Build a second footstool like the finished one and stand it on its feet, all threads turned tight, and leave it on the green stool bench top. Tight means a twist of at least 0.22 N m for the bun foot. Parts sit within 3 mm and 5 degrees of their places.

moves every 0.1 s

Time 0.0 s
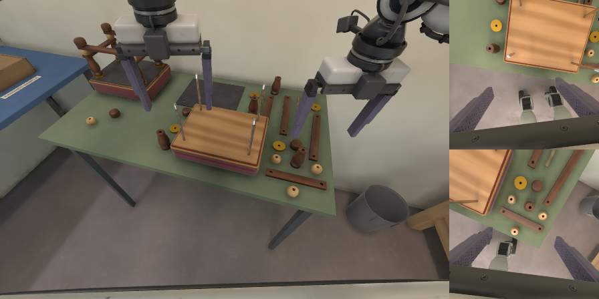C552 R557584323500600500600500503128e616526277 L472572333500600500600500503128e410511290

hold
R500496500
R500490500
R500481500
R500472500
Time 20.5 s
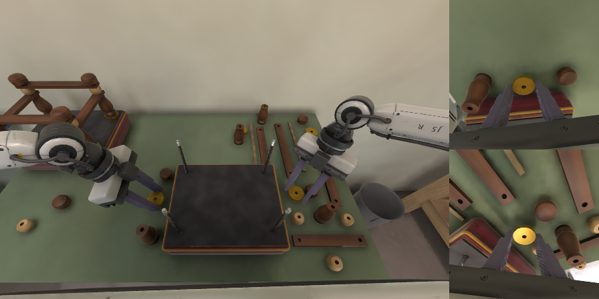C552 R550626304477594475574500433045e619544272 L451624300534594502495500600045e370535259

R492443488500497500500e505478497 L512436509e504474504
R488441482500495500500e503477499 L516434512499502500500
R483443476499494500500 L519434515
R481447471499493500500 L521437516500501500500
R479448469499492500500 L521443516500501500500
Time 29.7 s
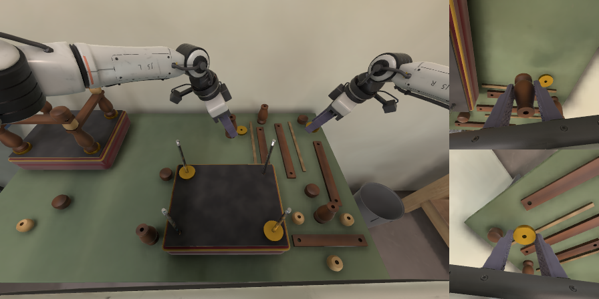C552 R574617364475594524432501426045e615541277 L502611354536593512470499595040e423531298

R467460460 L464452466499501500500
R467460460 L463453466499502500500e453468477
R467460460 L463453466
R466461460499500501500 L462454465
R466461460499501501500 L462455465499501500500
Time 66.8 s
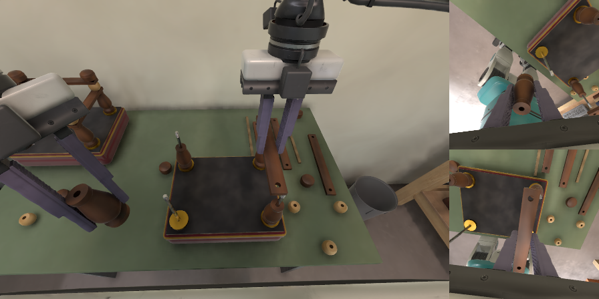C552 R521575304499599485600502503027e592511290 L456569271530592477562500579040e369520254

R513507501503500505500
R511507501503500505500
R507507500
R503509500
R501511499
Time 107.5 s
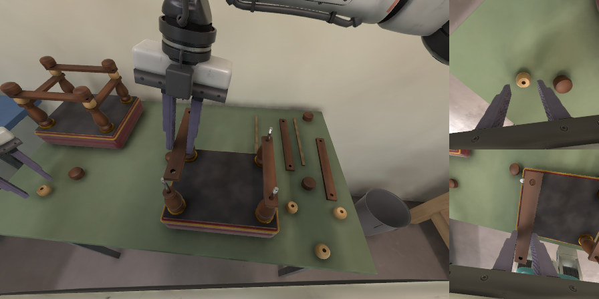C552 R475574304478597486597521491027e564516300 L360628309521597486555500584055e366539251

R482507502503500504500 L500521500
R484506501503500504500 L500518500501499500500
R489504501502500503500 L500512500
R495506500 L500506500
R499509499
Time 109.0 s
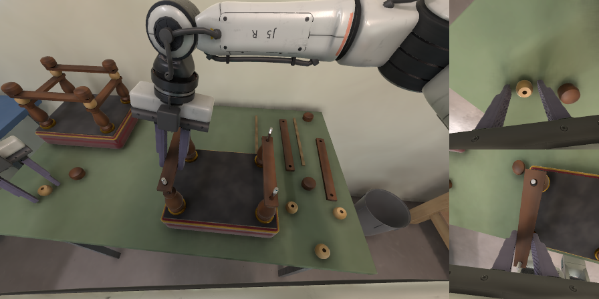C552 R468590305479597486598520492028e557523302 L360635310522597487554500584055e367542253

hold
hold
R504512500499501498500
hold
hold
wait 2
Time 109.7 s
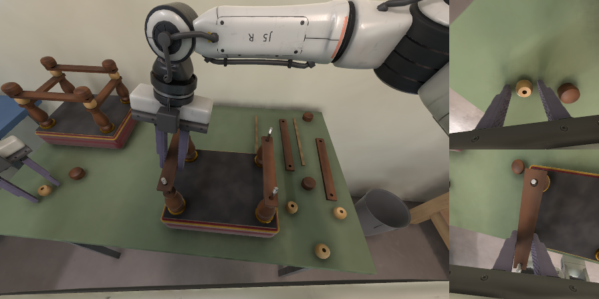C552 R468591305479597485598520492027e556524302 L360635310522597487554500584055e367542253

L500500501
L500500502
hold
hold
R505505501
hold
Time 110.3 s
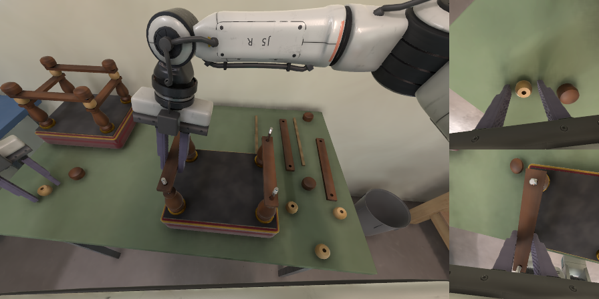C552 R468593305480597484598519491027e556525302 L360635310522597487554500584055e367542253

R503502500
R501497500500500500500
R500487500
R500474500
R500466500
R500467500
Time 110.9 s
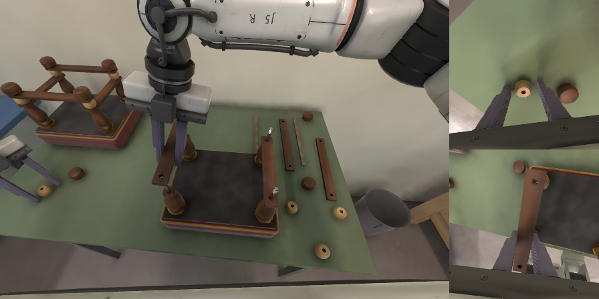C552 R468584305480597485598519491027e556521301 L360635310522597487554500584055e367542253

R500472500
R500479500
R500488500
R500495500
hold
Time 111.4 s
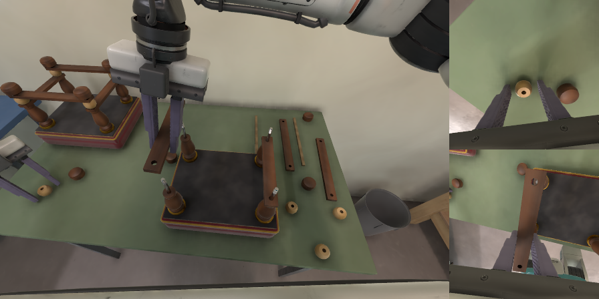C552 R468574305480597484598519491027e555516300 L360635310522597487554500584055e367542253

hold
hold
R500504500499500497500
R501508500498499495500
R501514499497499491500
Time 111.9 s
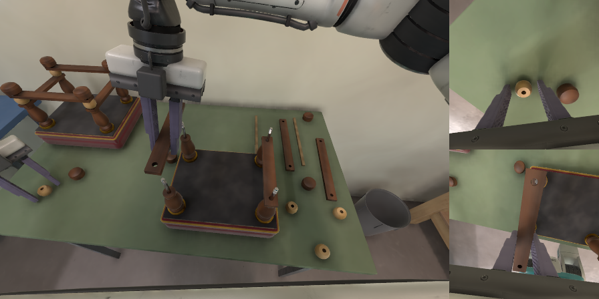C552 R468576304485597482599513491027e552517300 L360635310522597486554500584055e367542253

R503519499496500488500
R502516499497500490500
R502511499499500493500
R501509500
R500510501
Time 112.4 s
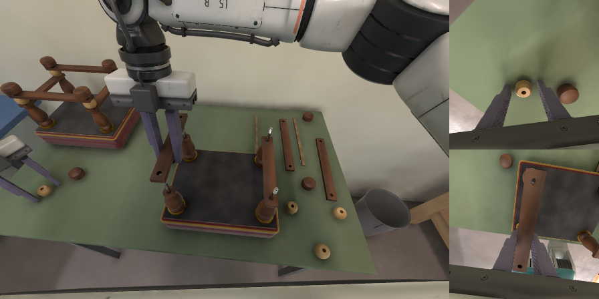C552 R469583304499598478600499491027e543519299 L360635310522597487554500584055e367542253

R499511501
R499511501
R499511501
R499512501e499502500
R499514501500499501500
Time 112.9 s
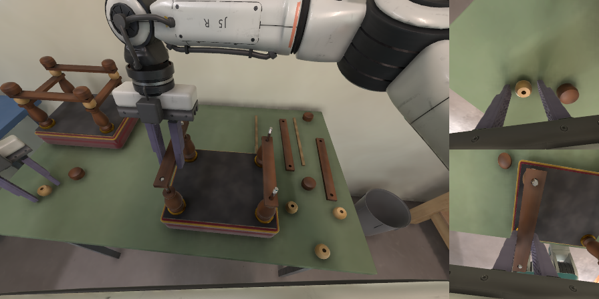C552 R469589304498598478600500491027e542522299 L360635310522597487554500584055e367542253

R499516501501500502500
R499520501503500504500
R500522500504500505500
R500517500503500504500
R500511499
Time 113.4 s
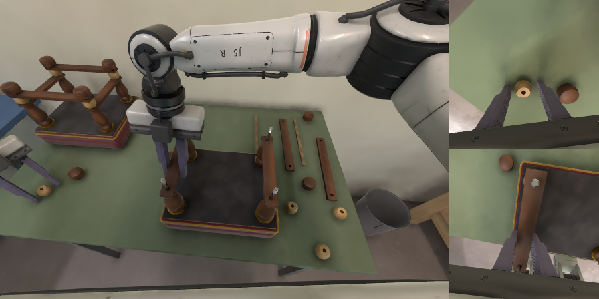C552 R469599304492598483599507491027e547526301 L360635310522597487554500584055e367541253

R500505500
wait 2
R500502500500500500525 L500500500500500500460
L500500500500500500460
L500500500500500500460
hold
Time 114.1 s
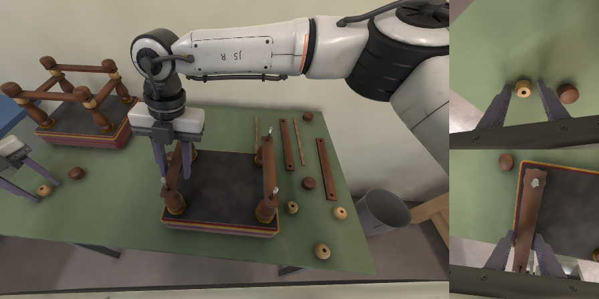C552 R469600305492598483599507491052e547526301 L360635310522597487554500584055e367541252

hold
L500500500500500500464
hold
hold
R501495500 L502496500
R501488500 L505490499
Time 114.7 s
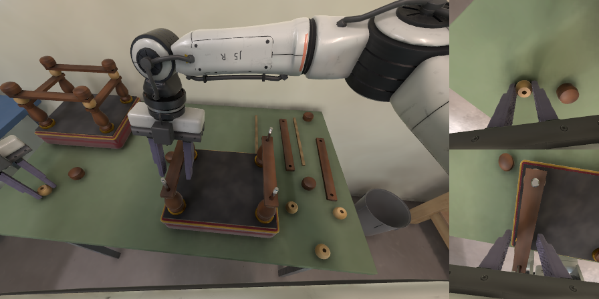C552 R469599304492598483599507491052e548526301 L361634310522597486554500584032e367541252

R503476499 L514479498
R507462497 L527469495500501499500
R519456492498500500500 L540464492
R533459486496499499500 L551464490
R546466481494499499500 L558466490
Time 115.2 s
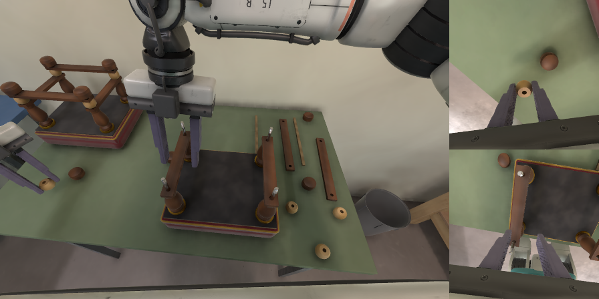C552 R477581301492598480599506491052e556517300 L378618307521597487555499584032e363536242

R555472477493499499500e551488494 L560468489499501499500
R559477475493499499500 L561469489
R560480475493499499500 L561469489499501499500
R562484475492499498500 L561469489e504491512
R563489474492498498500 L561469489499501499500e506488518
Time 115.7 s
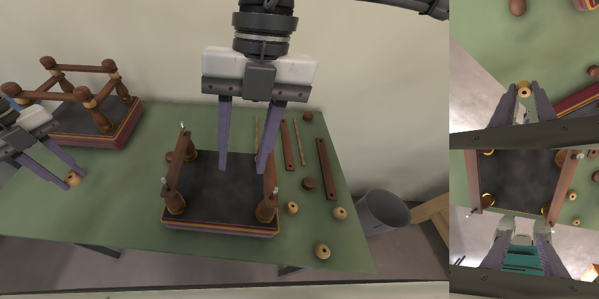C552 R509568288493595469600504492052e586514294 L410601301521597487556500583032e363533242

R561501474492498498500 L561469489e508486522
R558517476492499498500 L561468489
R552533479493499499500e544524474 L561468490500501499500
R545546481494499499500e538527474 L561469490
R539553483495499498500e531529476 L558471490499501499500
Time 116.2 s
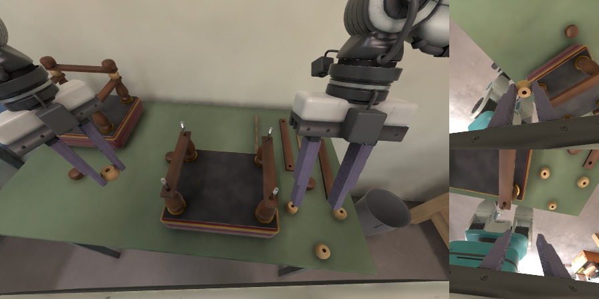C552 R538580276495590458600502494052e612525280 L443584295520597486557500582032e370524258

R536555485496499499500e526527475 L552473491
R534555487496499499500 L542478493
R532556487497499499500 L528485495
R528555488498499499500 L515493498
R520551491498499499500
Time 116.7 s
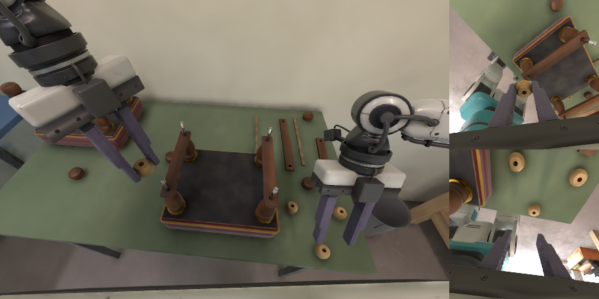C552 R556611268497587451600501495052e624539267 L463574291521597485557500582032e381516270

R513542495 L501500500
R507529498e501506498 L499500500
R503515500
R500505501
hold
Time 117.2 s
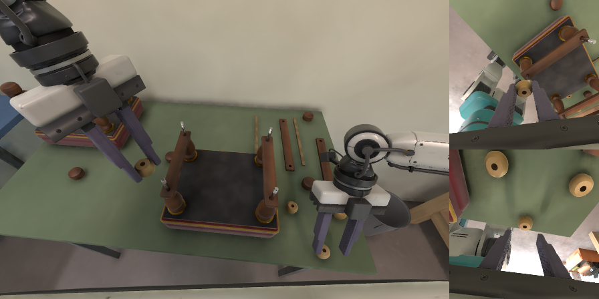C552 R560624267498587450600500496052e624543266 L463574291521597485557500582032e381516270

hold
hold
hold
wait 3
R500504500 L506504499501501499500
R500510500 L511507498501501497500
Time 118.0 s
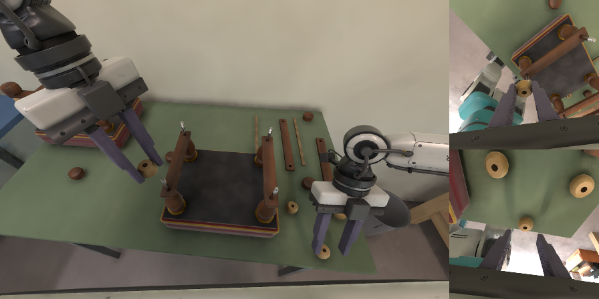C552 R560626267498587450600500495052e624544266 L465575291522596486558499581032e381516270

R500517499 L513508498501500497500
R500521500 L512508499502499497500
R500519500 L507509499
R500512500500500500500 L502510499500500499500
R500506500 L499511500
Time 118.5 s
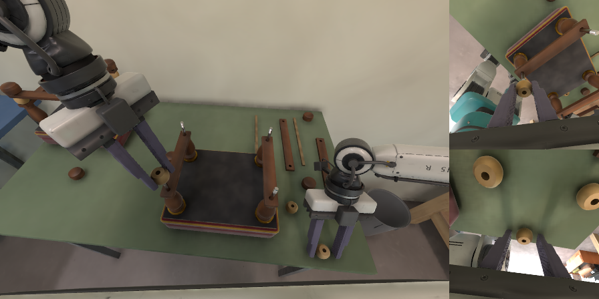C552 R560634267498587450600500496052e622547267 L468579290525596487557495582032e381518272

L499511500
L499512499e499501499
L499513499500500501500
L500517499499500503500
L500521499498500504500
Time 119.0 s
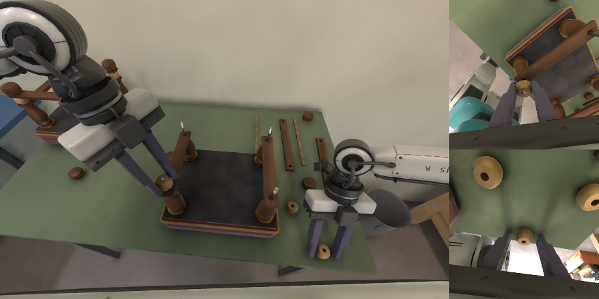C552 R560634267498587450600500495052e622547267 L468588291524596487557497582032e382520272

L500518499498501504500
L500511500
L500505500
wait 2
R500500500500500500460 L500500500500500500528
R500500500500500500460
R500500500500500500460
